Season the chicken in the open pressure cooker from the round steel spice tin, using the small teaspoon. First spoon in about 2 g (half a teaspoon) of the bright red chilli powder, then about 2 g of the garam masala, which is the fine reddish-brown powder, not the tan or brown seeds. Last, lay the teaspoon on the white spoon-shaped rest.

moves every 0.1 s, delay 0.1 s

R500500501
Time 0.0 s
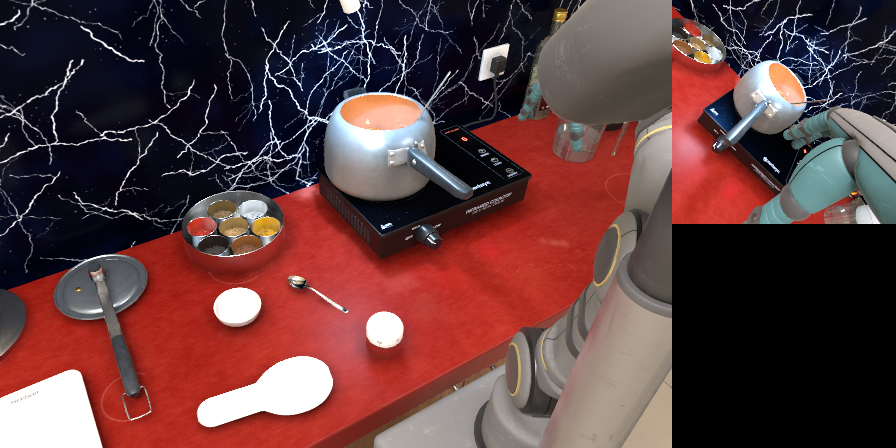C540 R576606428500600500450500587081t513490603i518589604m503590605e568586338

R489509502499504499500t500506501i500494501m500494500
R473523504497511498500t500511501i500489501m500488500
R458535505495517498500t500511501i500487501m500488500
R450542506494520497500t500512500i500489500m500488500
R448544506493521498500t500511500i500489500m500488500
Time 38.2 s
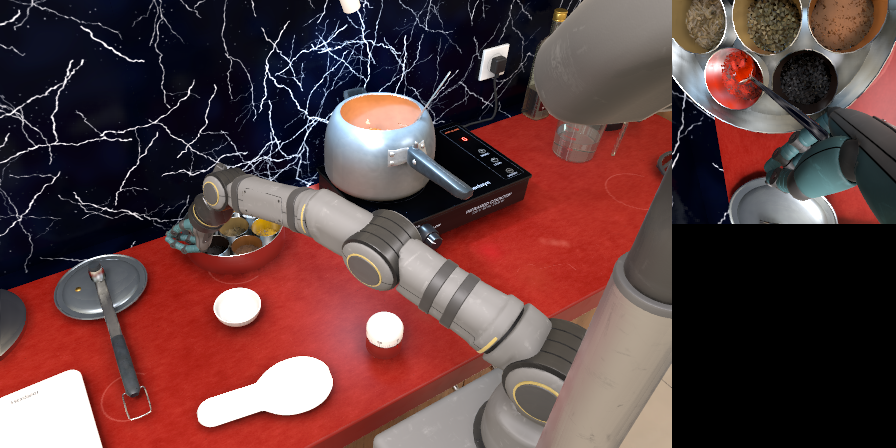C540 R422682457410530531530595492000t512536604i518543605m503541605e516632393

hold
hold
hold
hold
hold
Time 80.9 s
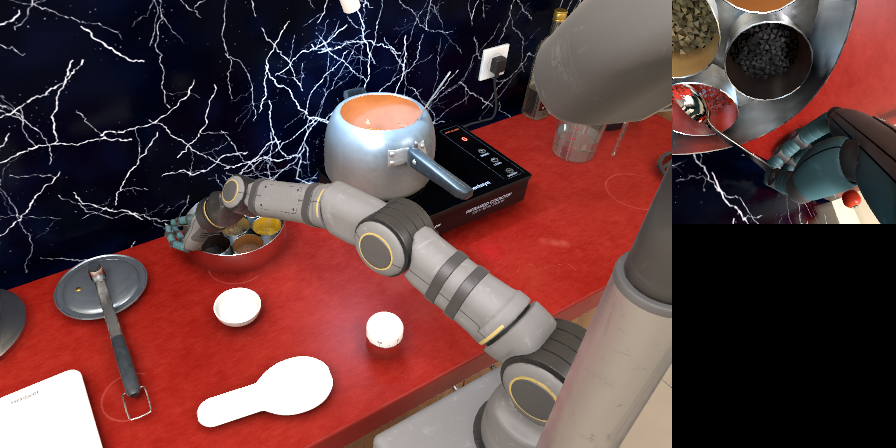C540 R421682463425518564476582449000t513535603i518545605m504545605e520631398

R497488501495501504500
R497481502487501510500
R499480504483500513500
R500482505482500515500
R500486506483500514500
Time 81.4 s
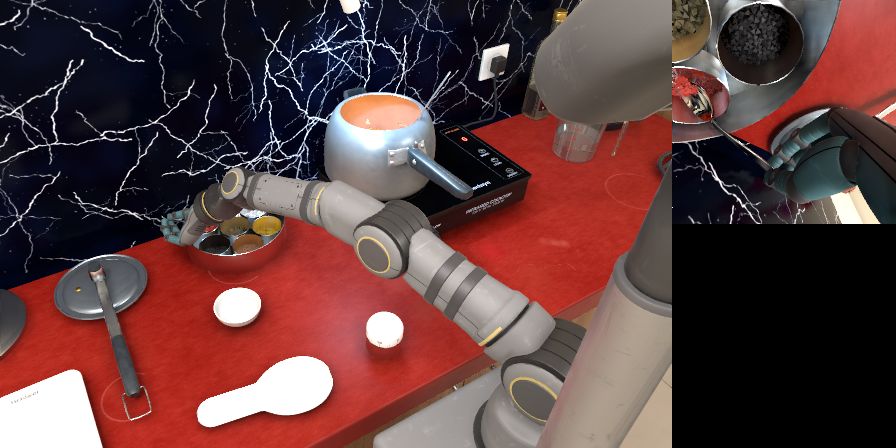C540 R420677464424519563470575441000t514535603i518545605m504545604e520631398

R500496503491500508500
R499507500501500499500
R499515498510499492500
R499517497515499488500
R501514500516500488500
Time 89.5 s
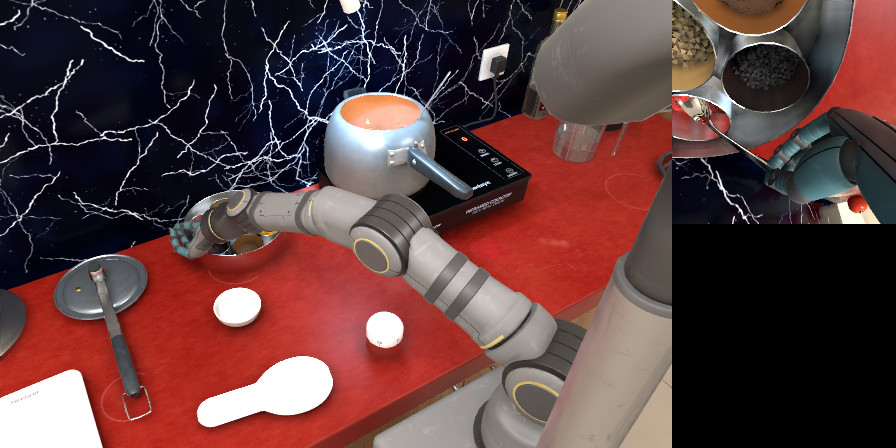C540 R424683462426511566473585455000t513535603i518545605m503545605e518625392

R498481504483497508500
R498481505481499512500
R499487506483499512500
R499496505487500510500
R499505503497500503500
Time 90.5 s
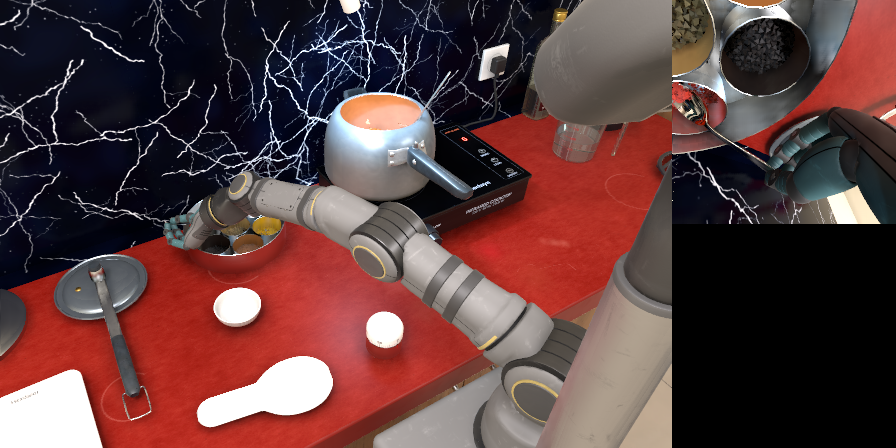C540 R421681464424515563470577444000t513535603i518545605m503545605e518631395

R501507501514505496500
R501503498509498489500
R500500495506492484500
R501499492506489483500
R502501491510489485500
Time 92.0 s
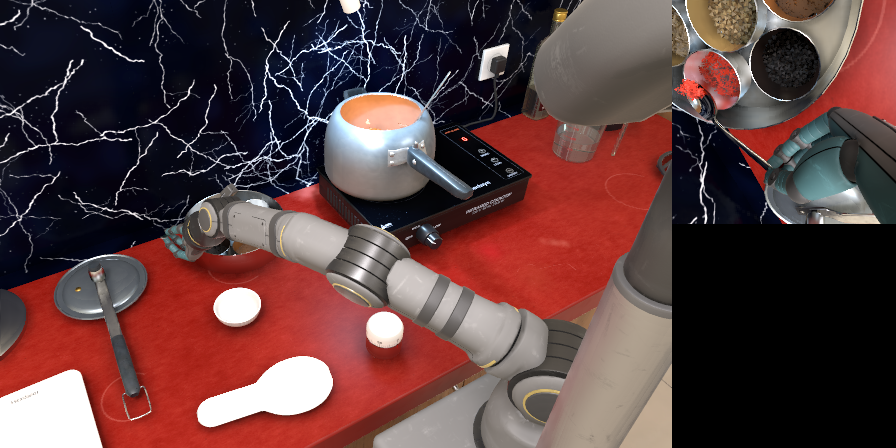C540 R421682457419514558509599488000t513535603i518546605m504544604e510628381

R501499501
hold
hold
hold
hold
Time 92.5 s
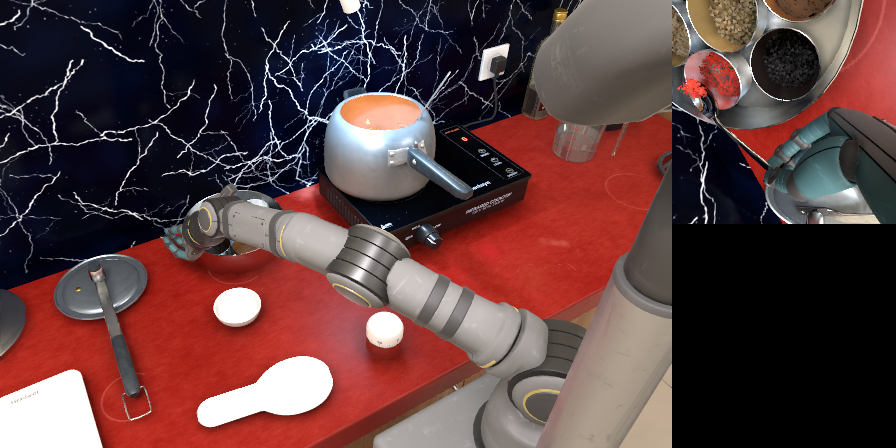C540 R421682457419514558509599488000t514535604i518546605m503544605e511628381

hold
hold
hold
hold
hold
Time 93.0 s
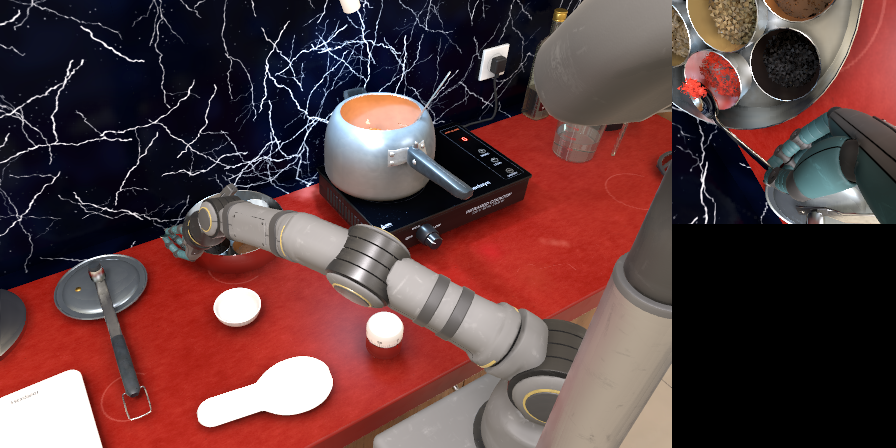C540 R421682457419514558509599488000t514535604i518546605m503544605e511628381

hold
hold
hold
hold
hold
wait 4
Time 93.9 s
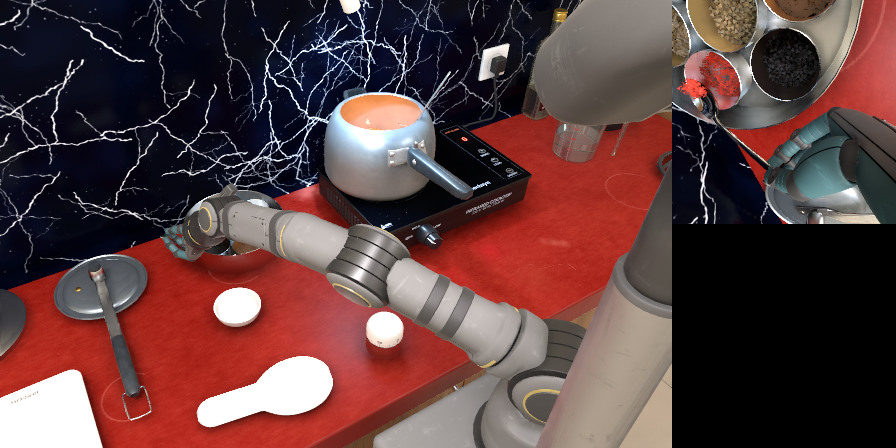C540 R421682457419514558509599488000t514535604i518546605m503544605e511628381

Rt500510496i499491496
hold
hold
hold
hold
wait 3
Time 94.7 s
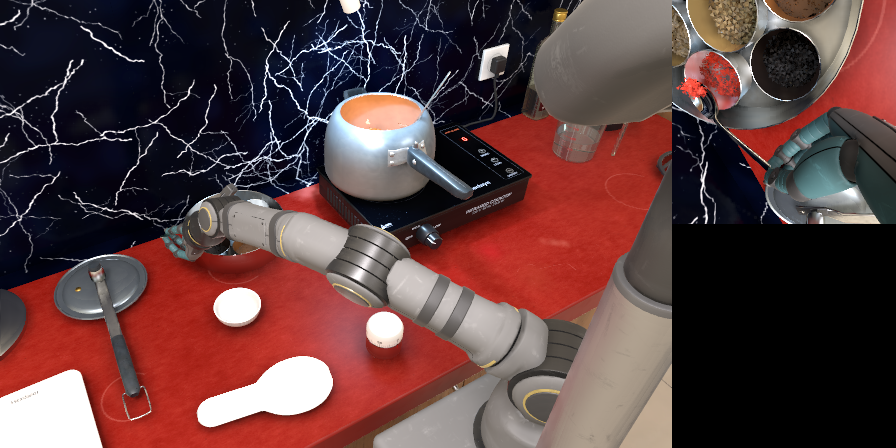C540 R421682457419514558509599488000t513535604i518546605m503544605e511628381

hold
hold
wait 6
R514487498503499498500
R528476496506498496500
R539467494508497495500
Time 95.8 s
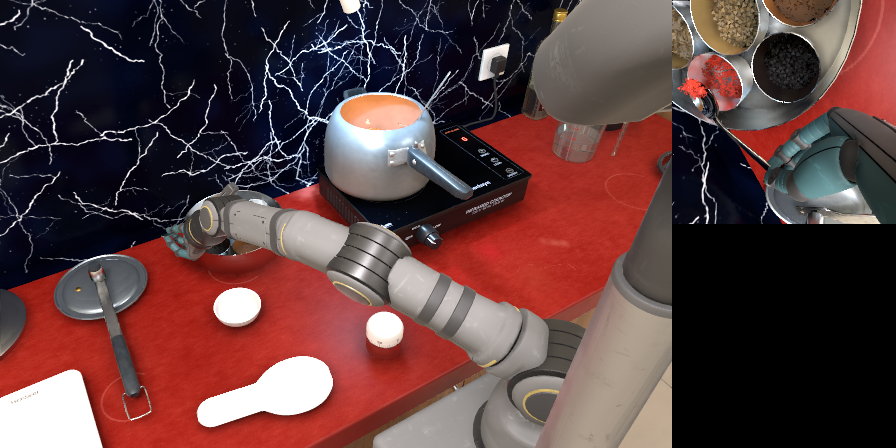C540 R422680457419514558510599490000t513535604i518546605m503544605e511627381

R543465493508497494500t499511495
R544465494508496494500t499513494i499490495m501496498
R545464494508496494500t500515493i499489495
R545464496508496494500m500495498
R546464497508497495500
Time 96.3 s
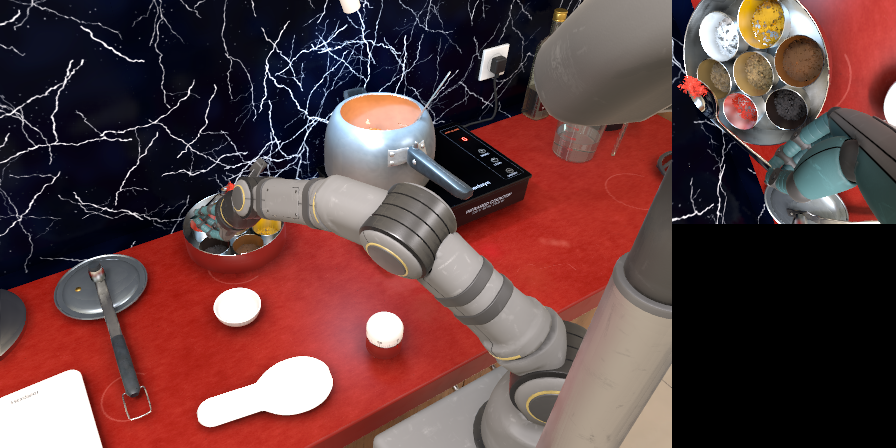C540 R440666454418514555518598502000t513536603i517546604m504544605e521606374

R545465499508498495500i500488495
R546465502507499495500
R545466505506499496500
R546467510505500497500
R545468516504502497500t500512495i499490496m501496498
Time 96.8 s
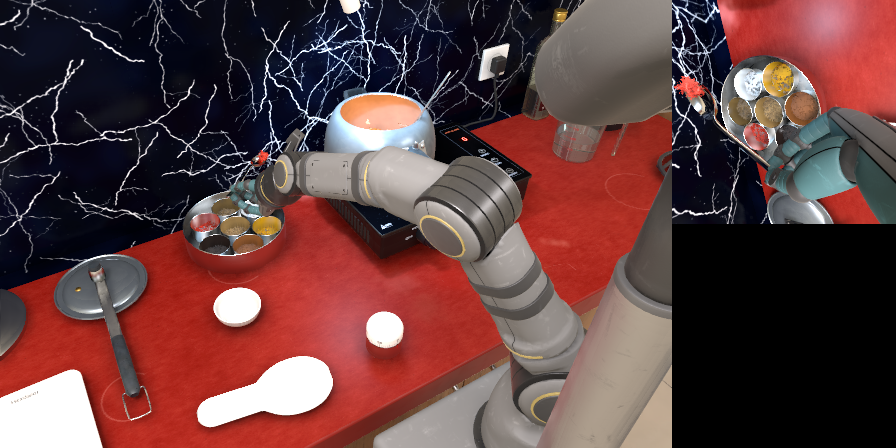C540 R458652454417513554524596513000t513536603i518545605m503544605e534593367

R544470520502504498500t500510496i499492496m501497498
R543472524501505499500
R543474527500506500500
R543477529500506500500i499492497m500497499
R543480529499506500500
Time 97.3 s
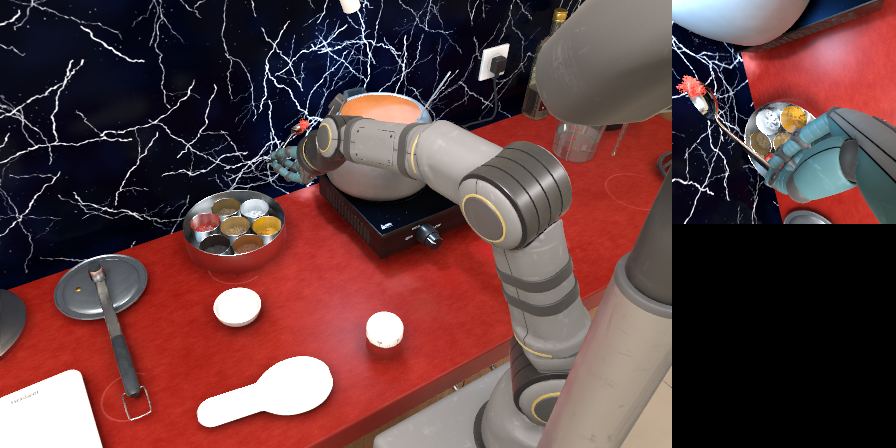C540 R476640463420514559526595514000t513535603i517546604m504544605e545588366

R543486529499506501500
R542491529499506501500
R541496529499505502500
R540500529498505502500t500512495i500490496m500496498
R541502529498505502500t500511496i500491496
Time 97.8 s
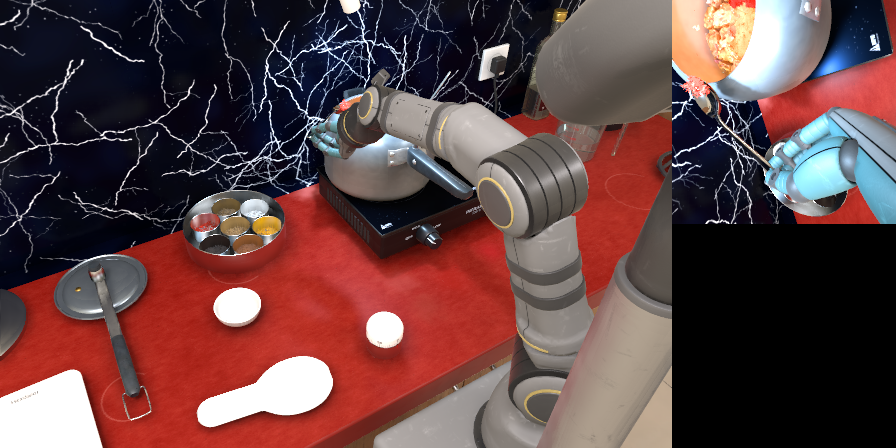C540 R493635475425514565526596510000t513535603i517546605m504544605e549587369

R539503527498505502500
R528502519t500513495i500490496
Rt501515494i500489496m501496498
R505500504t501515493i500489495m501495497
Rt500510496i499492496m500497498
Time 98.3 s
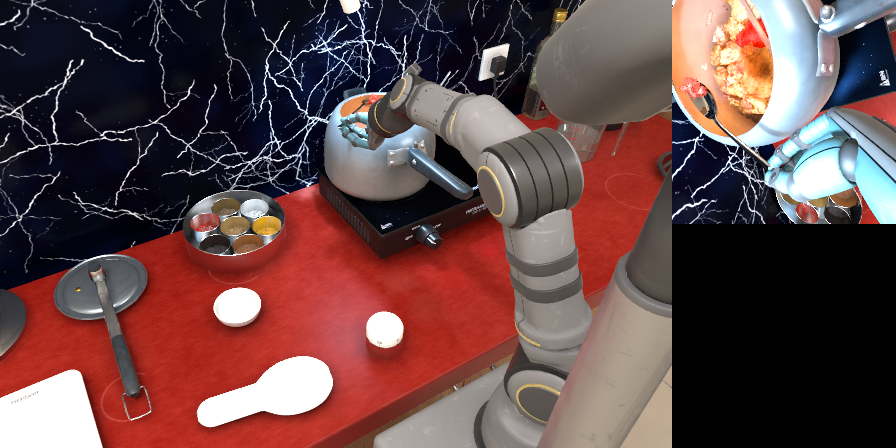C540 R505636483428513568524597507000t513536604i518546605m504544605e550588373

hold
Ri499492497
hold
hold
R500500500
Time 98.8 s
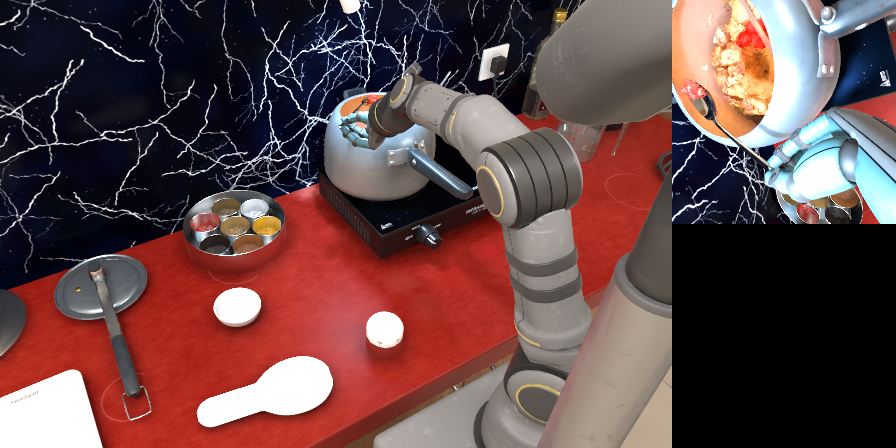C540 R505636483428513568524597507000t513535604i518546605m503544605e550588373

hold
hold
hold
R500496501496500506500
R499491501493501513500
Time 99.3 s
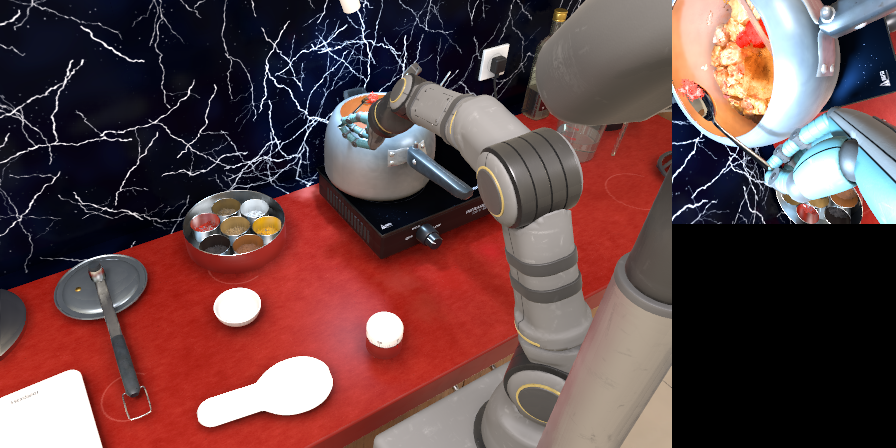C540 R505636483428513568524597507000t513535604i518546605m503544605e550588373

R499488502491501519500
R499486502490501521500
R501485503490502521500
R501485503490502521500
R502486504490503521500
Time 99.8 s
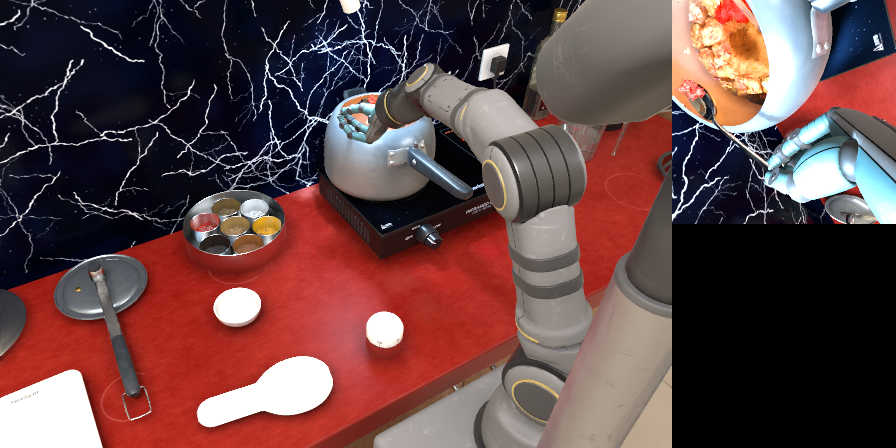C540 R505631483427503569499600494000t513535604i518546605m503544605e552588375

R502486505490503521500
R504487506489504521500
R504487506489504521500
R504488507489505521500
R505488508489505520500
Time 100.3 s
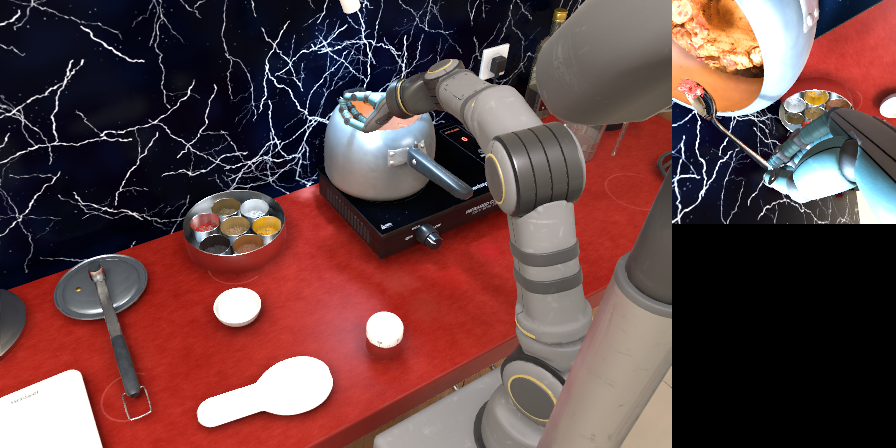C540 R506625485432493573469593480000t513535604i518546605m503545605e553589378

R506489509489505520500
R507489509489506520500
R507490509489506520500e498503507
R508491510489507519500
R508492511489507519500
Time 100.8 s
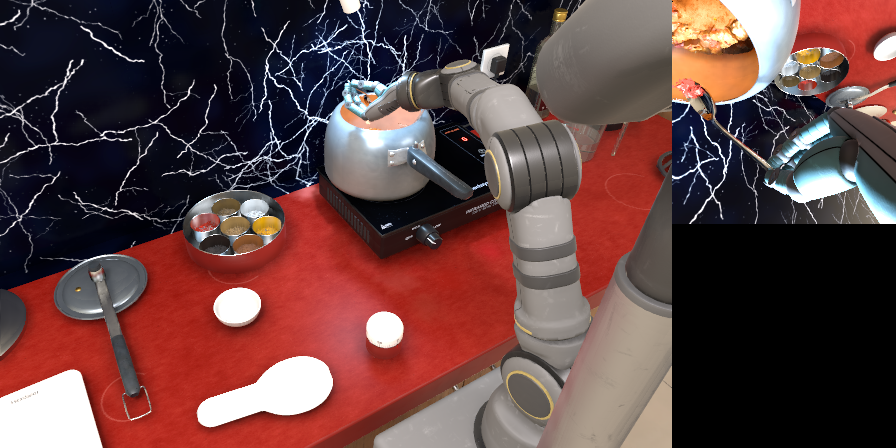C540 R509621489441486580442576470000t513535604i518546605m503545605e554590381

R508492511488507519500
R509493511488507519500
R510494512487508518500
R510495512487508518500
R510496513487508518500
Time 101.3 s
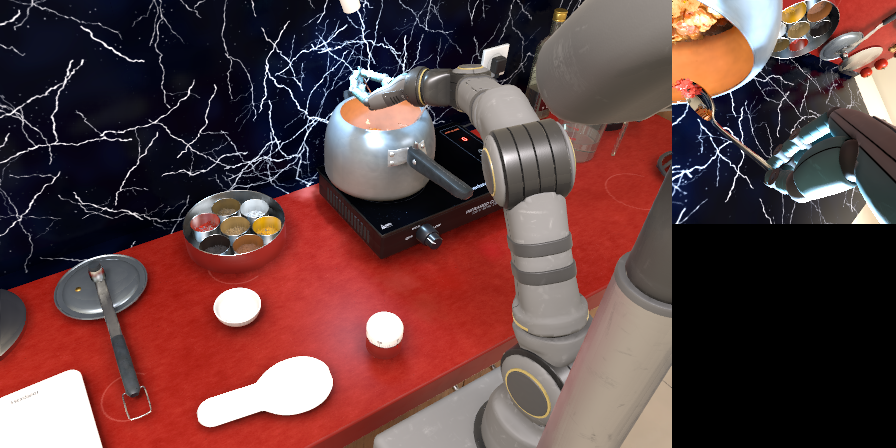C540 R513618494455487588420549466000t513535604i518545605m503545605e554591385

R511497513487508517500
R511497513487508516500
R508498509491506512500
hold
hold
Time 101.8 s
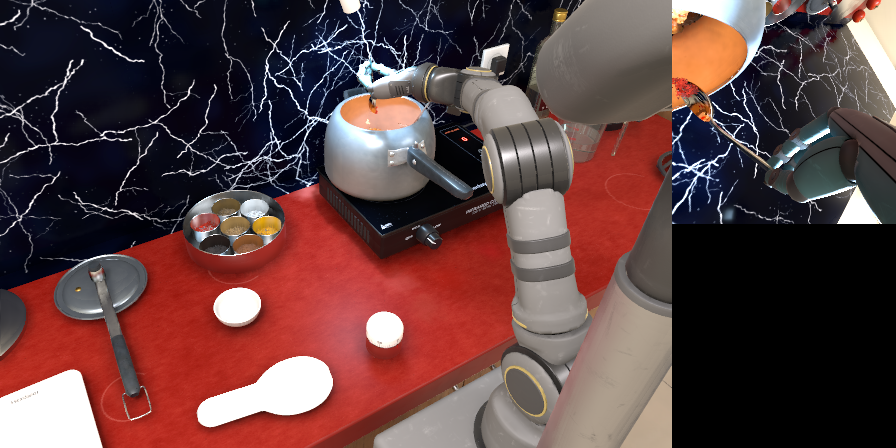C540 R517617499465493594409528469000t513535604i518545605m503545605e554592387

hold
hold
hold
hold
hold
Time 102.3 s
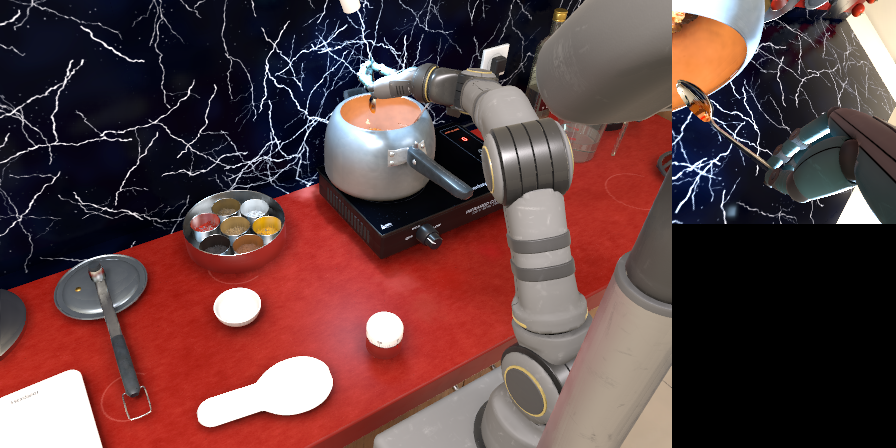C540 R517617499466493594409526469000t513535604i518545605m503545605e554592387

hold
hold
hold
hold
hold
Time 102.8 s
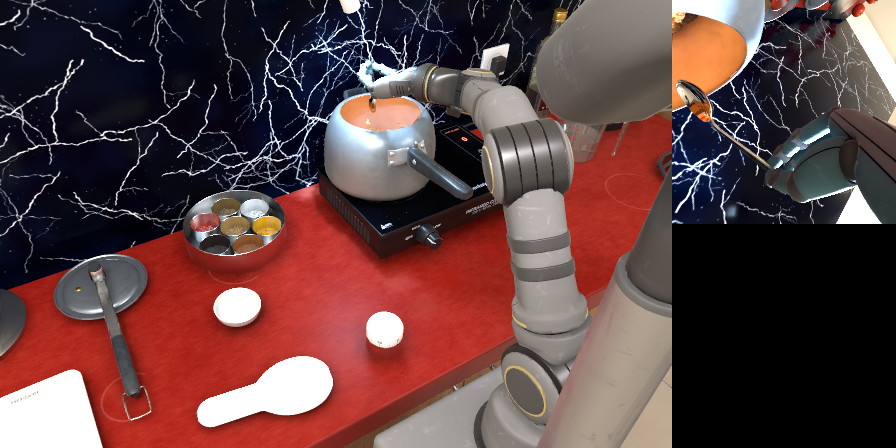C540 R517617499466493594409527469000t513535604i518545605m503545605e554592387

hold
hold
hold
hold
Rt501510496i499491496m501496499
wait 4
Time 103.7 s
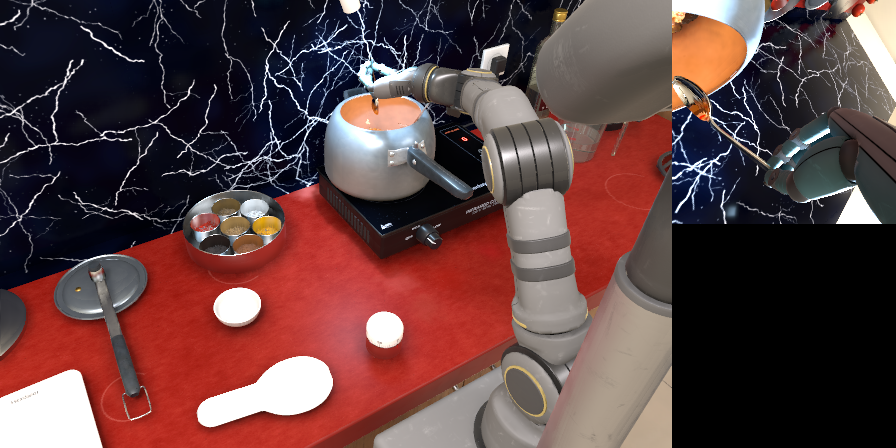C540 R517617499466493594409527469000t513535604i518545605m504545605e554592387

hold
hold
hold
hold
hold
hold
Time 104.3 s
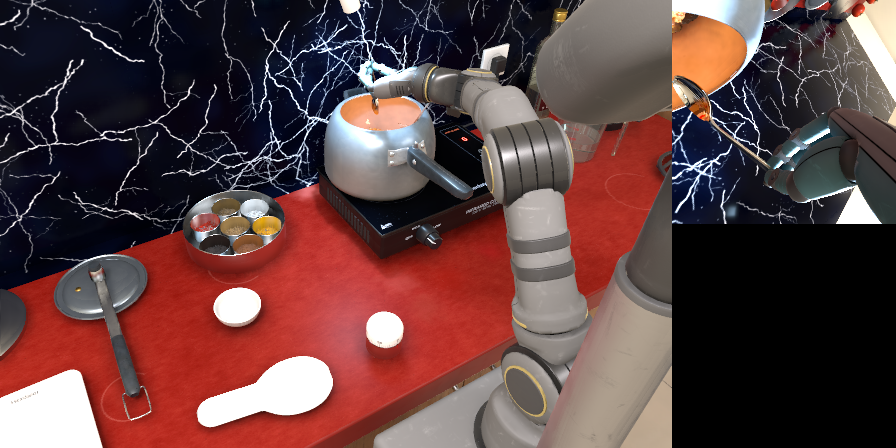C540 R517617499466493594409527469000t513535604i518545605m504545605e554592387

hold
hold
hold
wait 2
Rt502511496i499493497m500496498
hold
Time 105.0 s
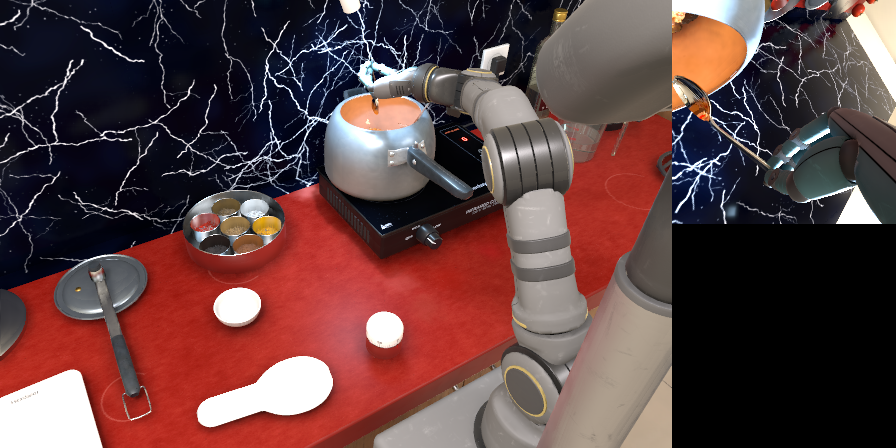C540 R517617499466493594409527469000t513535604i518545604m504545605e554592387

hold
hold
hold
hold
hold
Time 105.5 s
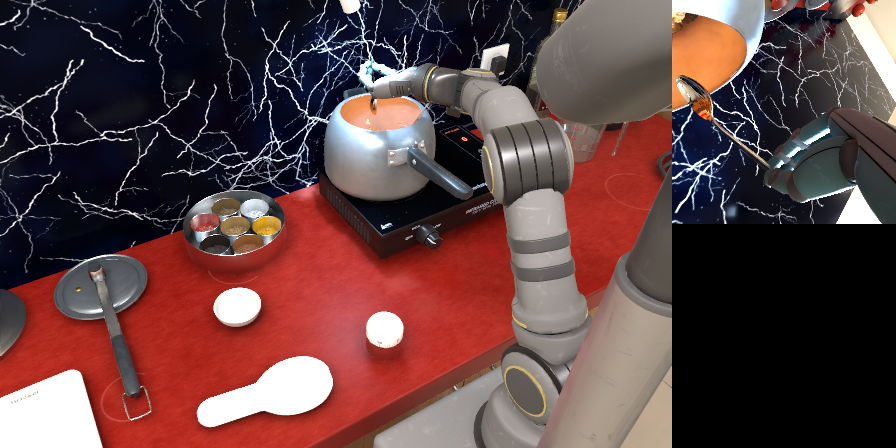C540 R517617499466493594409527469000t513535604i518545605m504545605e554592387

hold
hold
hold
hold
hold
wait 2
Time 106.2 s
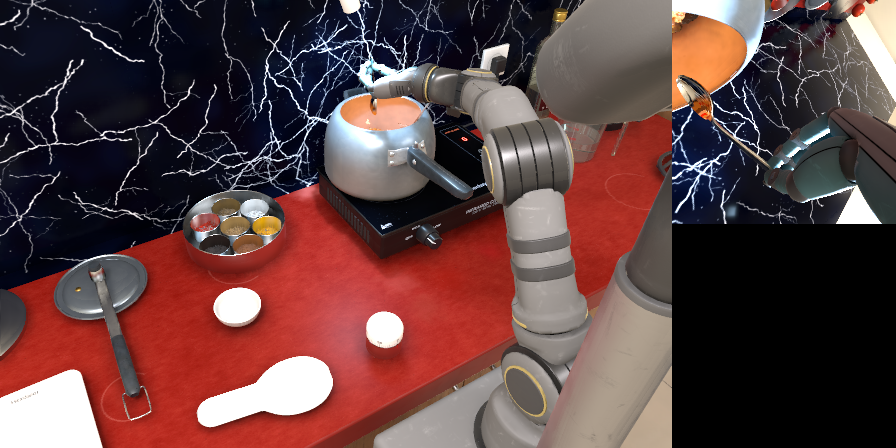C540 R517617499466493594409527469000t513535604i518545605m504545605e554592387

hold
hold
hold
hold
hold
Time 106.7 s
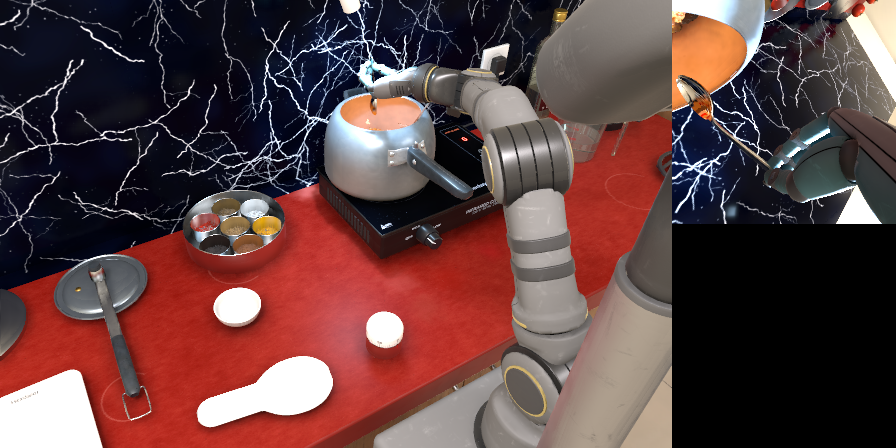C540 R517617499466493594409527469000t513535604i518545605m504545605e554592387

hold
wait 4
Rm500495497
hold
hold
hold
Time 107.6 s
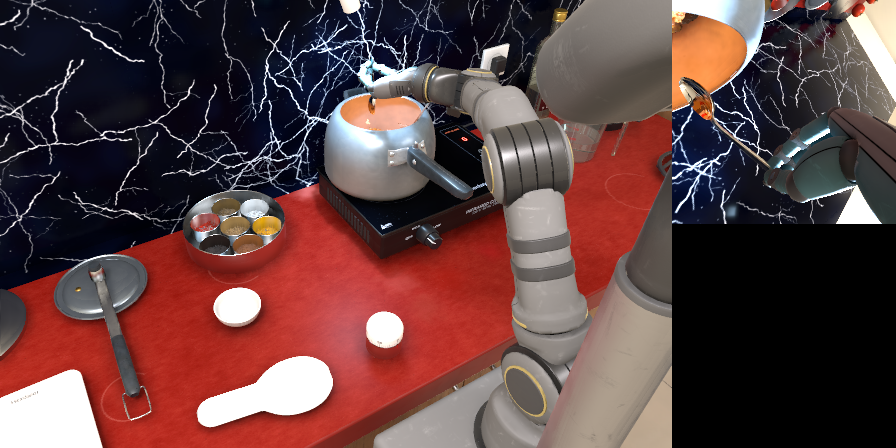C540 R517617499466493594409527469000t513535604i518545605m504544605e554592387

hold
hold
hold
hold
hold
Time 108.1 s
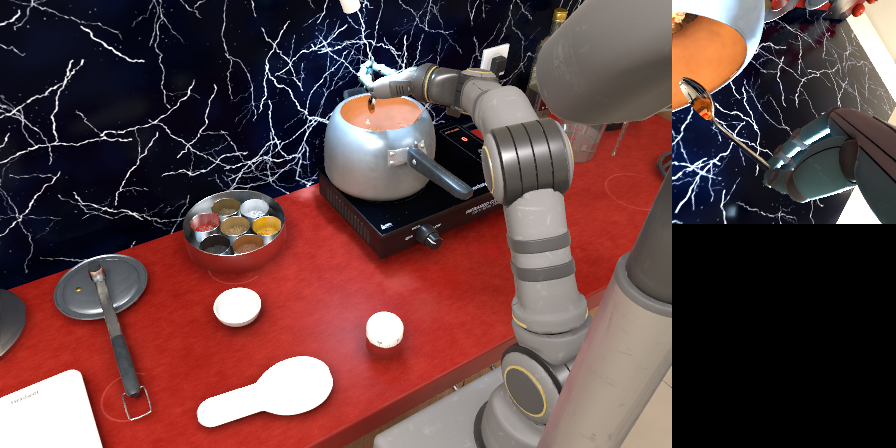C540 R517617499466493594409527469000t513535604i518545605m504544605e554592387

hold
R495498495504497494500
R490496491508493489500
R487494487512491485500
R486494486513490484500
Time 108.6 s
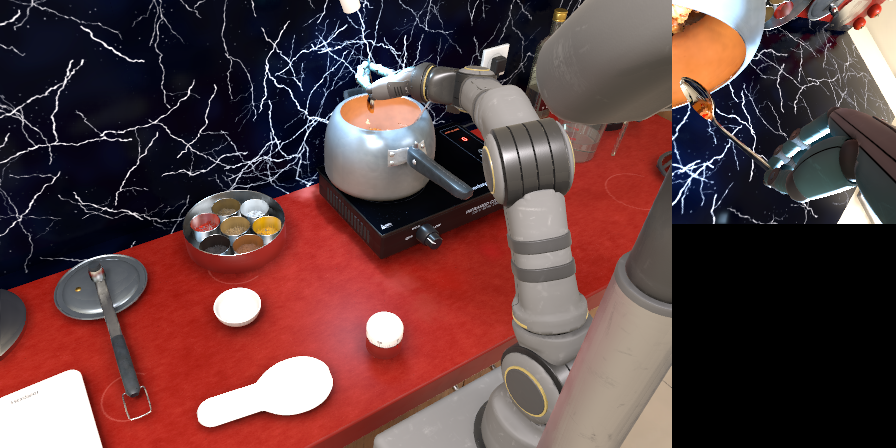C540 R515616497462491592412535467000t513535604i518545605m504544605e554592386

R486495485513491483500
R486497485513491482500
R486498486512491482500
R487499486512491482500
R485500486512491481500
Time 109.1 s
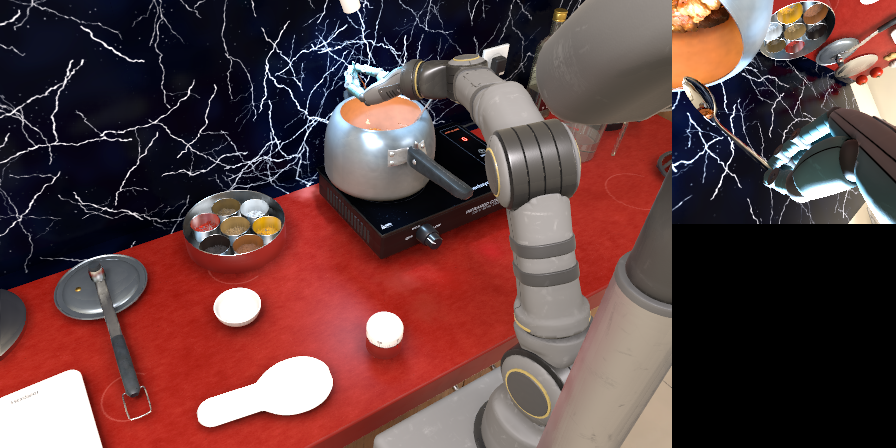C540 R509615491447486584429561465000t514535604i518545605m504544605e554590383

R484500485512491481500
R481502483511491481500
R479504482511491481500
R474506479510492481500
R470507476510492480500
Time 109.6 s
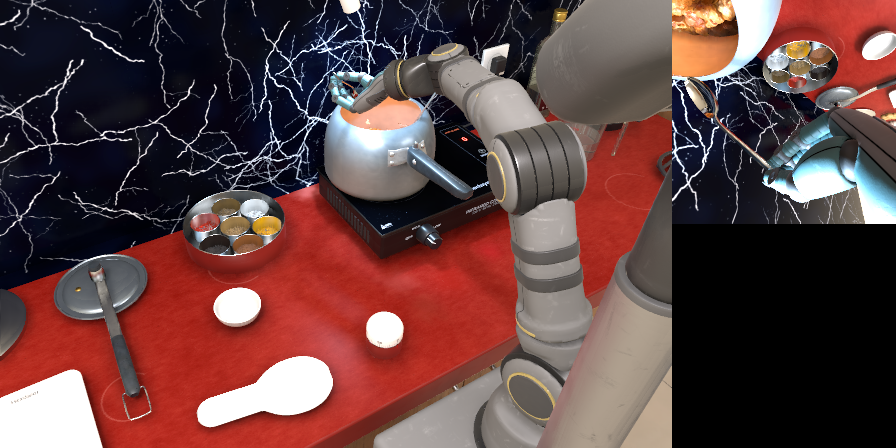C540 R501616484434490574453583469000t514535604i518545605m504544605e554589379

R464509474510492480500
R460511472510491480500
R455516471509492481500e488500488
R450521471508492482500
R447526473506493485500
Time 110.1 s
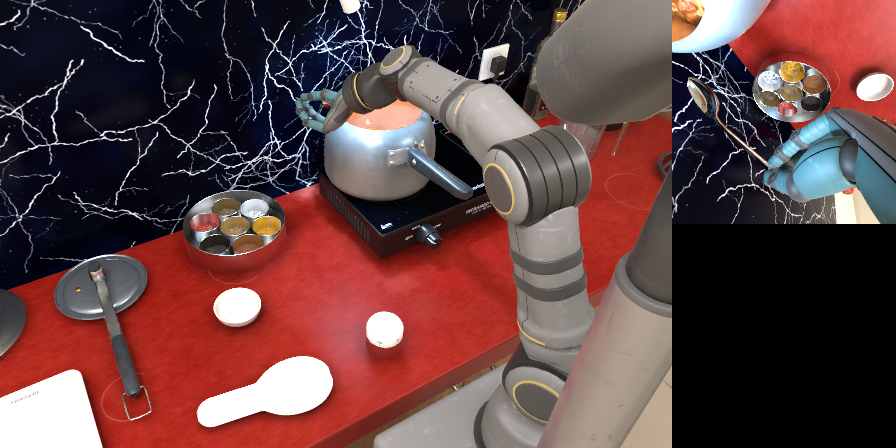C540 R485621472424500565481596478000t514535604i518545605m504544604e552588373

R446530475505494488500t500511495i499493497m500497498
R446534478504495491500
R446536479503496493500
R446537481502496494500
R446538482502497495500
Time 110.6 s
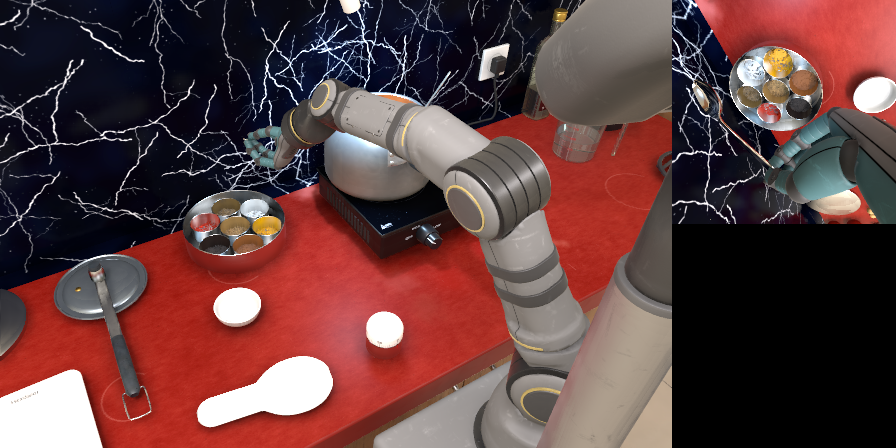C540 R462634463420508559498599483000t513535603i517546605m504544604e542591372

R447541485501497496500
R449543487501498497500
R452546491501499498500
R454549494501501498500t500512495i500491496
R457552499500502499500t500514494i500490496m500496498
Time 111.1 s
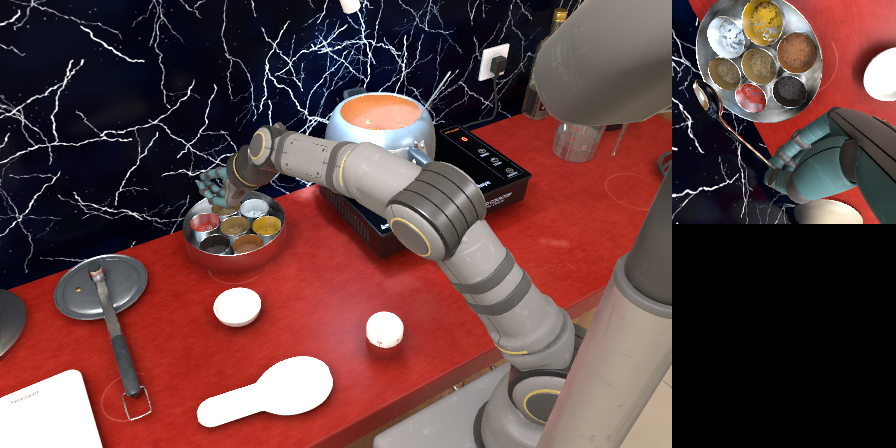C540 R440652457419512557504599485000t513535603i517546605m504544604e528600375

R458554501500503500500t500516493i500489495m500495498
R460556503500504500500
R462553504500504500500i499489495
R473538503
R486521502
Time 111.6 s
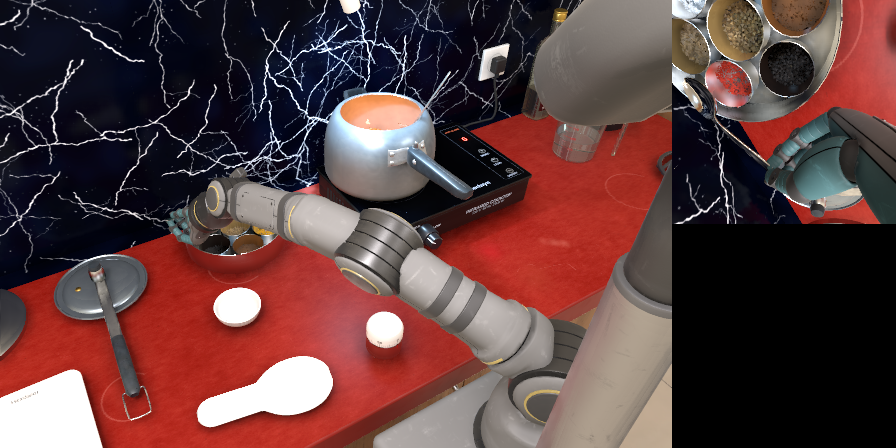C540 R423674458422513561504599485000t513535603i519545605m503544605e513620379

hold
Rt500510496i498492497m501496498
R501499500
hold
Ri500492497m500497498
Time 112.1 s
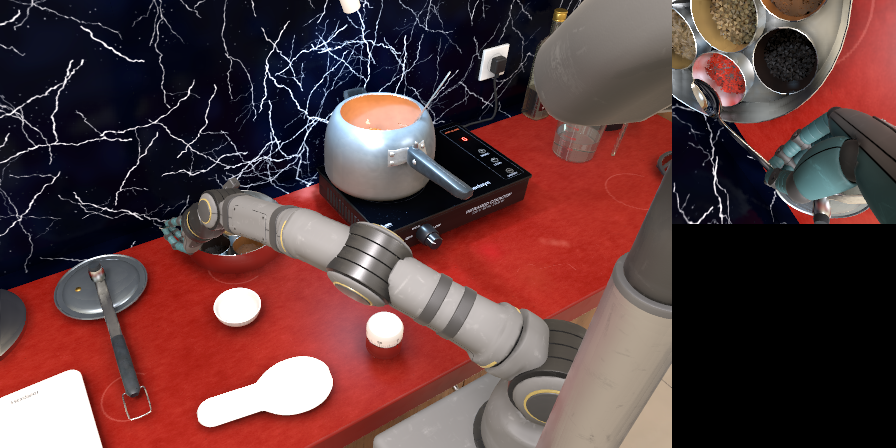C540 R421677458422513561504599485000t513535603i517546605m504544605e511626380

R500496501497501503500
R498493503491503506500
R497489505485505509500
R497488506481506511500
R498487507480506513500
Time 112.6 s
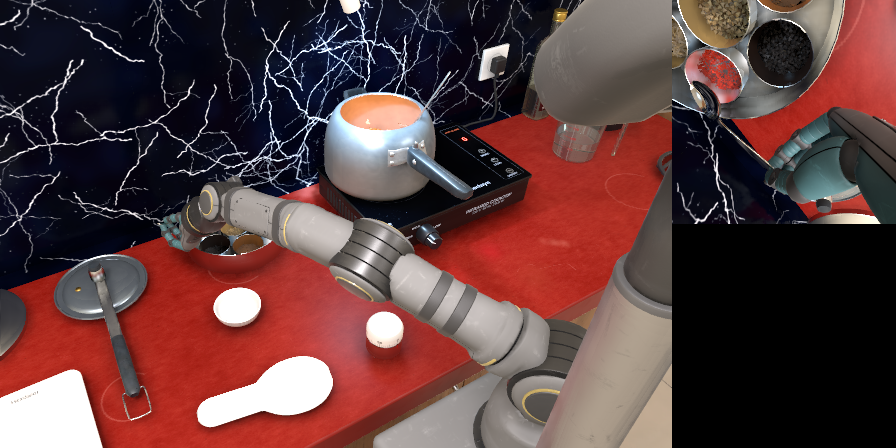C540 R420675459423514563497597474000t513535603i517546605m503544604e512626382

R499488508480506514500
R500489510481506514500
R501490511481506514500
R503491511481506514500
R504492512481505515500
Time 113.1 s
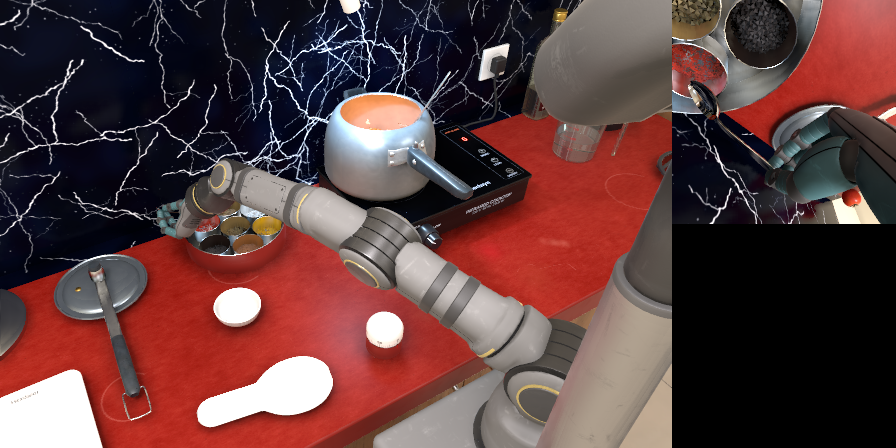C540 R420671462426517565476583450000t513535603i517546605m503544604e515628389

R506492512482505515500
R507494513482505516500
R509495513482506516500
R510496514483506516500
R512498514483505517500
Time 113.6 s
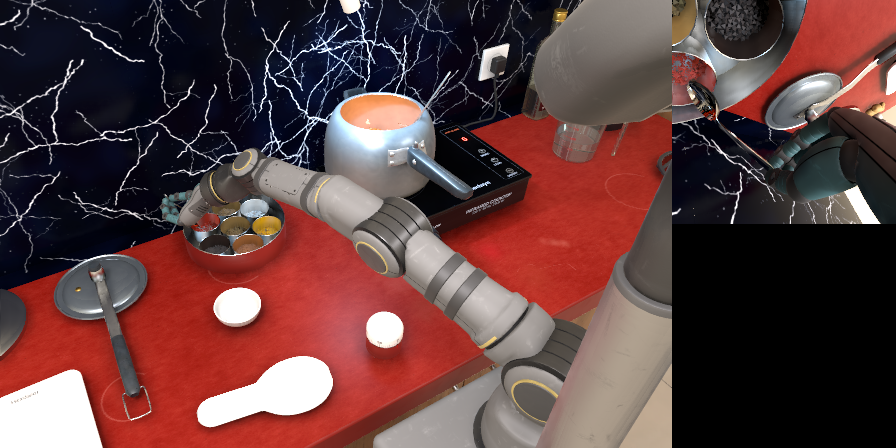C540 R422669467427518566455560434000t513535603i517546605m503544604e519629396

R513499514483505517500
R514501513483505518500
R514502512484505518500
R515503510484505518500e512501512
R515505507484504518500
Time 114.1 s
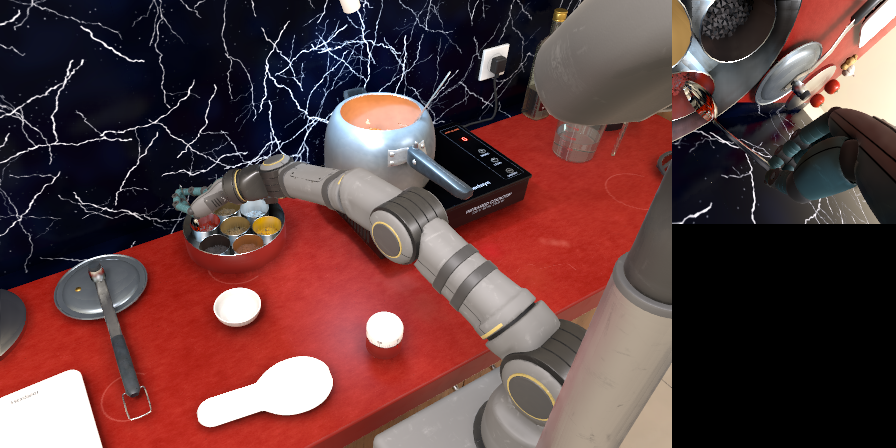C540 R427669473428516568438530427000t513535603i517546605m503544604e525629403

R513506506488503513500
R508506506495501506500
R503505507502500498500
R500502509506500493500
R499499508505502495500
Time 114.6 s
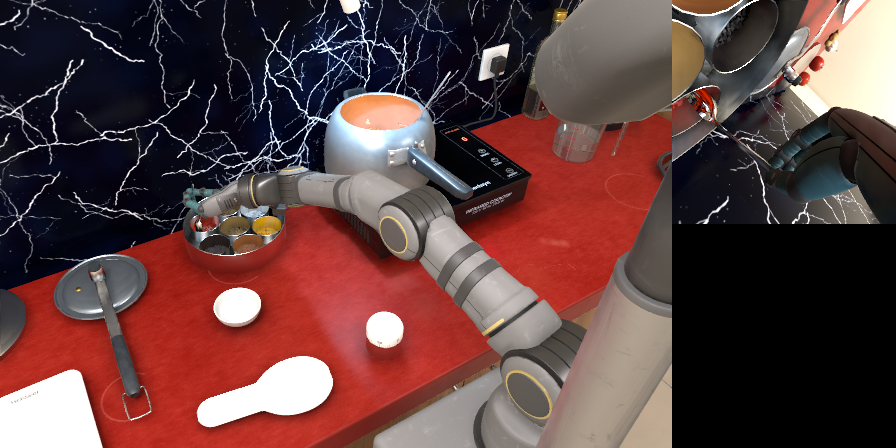C540 R431671475428515568434515427000t513535603i517546605m503544604e528631406

R499497505499505502500t500511496i500491497
R499497501493507509500t500510496m501497499
R500498499490508513500
R501501499492507511500t500511496i499493497
R501502500498504503500
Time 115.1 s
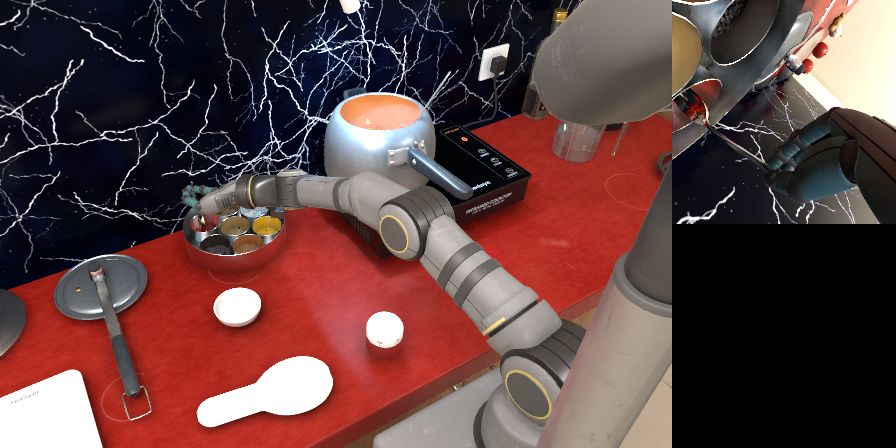C540 R430671477433514573428508431000t513535604i518545605m504545605e528631406

R502502502504500495500
R503501504508498489500
R503499504507500490500
R499496503503506496500t502512495i499492496
R497495502498512503500t502511496
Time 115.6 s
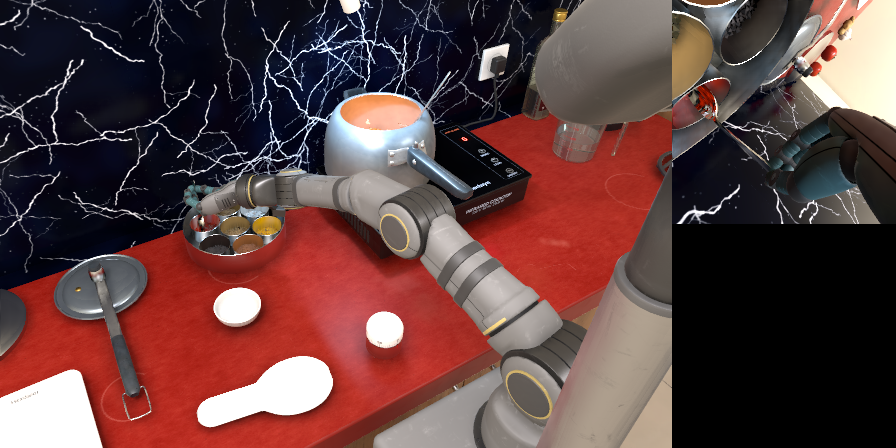C540 R431671478435514574428516433000t512535604i517545605m504545605e528630405

R496495501495517509500i500492497
R496498500494519511500
R497503499494519511500
R499505499496515507500
R503505500499507500500
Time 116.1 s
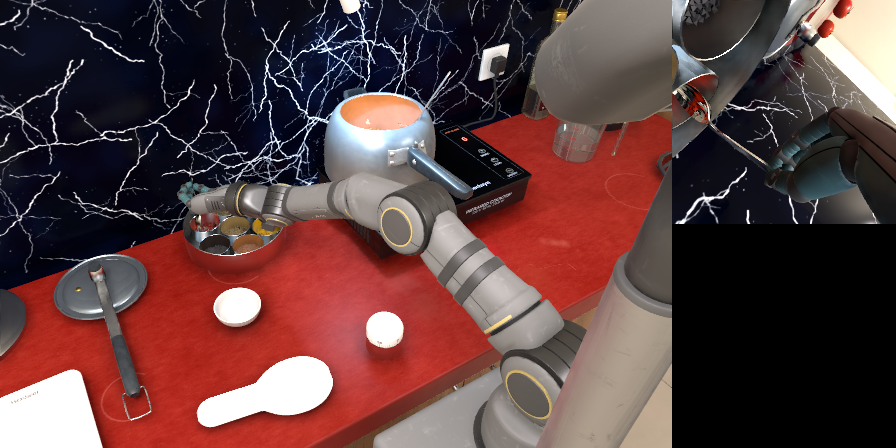C540 R430671478452513587413503451000t513535604i518545605m504545605e528627404

R507502501502500494500
R508498501504496490500
R506496502502498494500
R502496504499504502500
R499498506497509509500
